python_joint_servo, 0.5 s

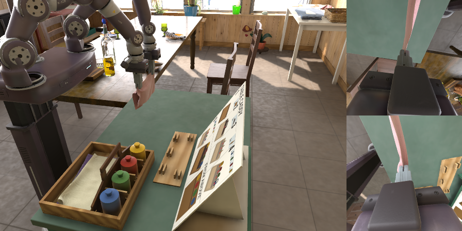R joints -50 32 34 75 1 37 -38, 346 148 1028, 0 1 -100, 100 -5 0, 2. L joints 25 42 -7 132 0 12 -117, 354 327 1026, 1 0 -100, -100 3 -1, 2. Torso joints 855. Base. Camera 760 -899 1538, -20 83 -52, 97 22 -2
right.servo_j([-0.865, 0.565, 0.597, 1.317, 0.010, 0.654, -0.662])
right.gripper.move(0.002)
left.servo_j([0.439, 0.738, -0.129, 2.309, 0.003, 0.212, -2.046])
left.gripper.move(0.002)
torso.move(0.855)
base.move(0.000, 0.000, 0.000)

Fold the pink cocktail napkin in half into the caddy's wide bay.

right.servo_j([-0.831, 0.485, 0.628, 1.400, -0.001, 0.628, -0.696])
right.gripper.move(0.000)
left.servo_j([0.366, 0.691, -0.120, 2.355, 0.017, 0.205, -1.985])
left.gripper.move(0.000)
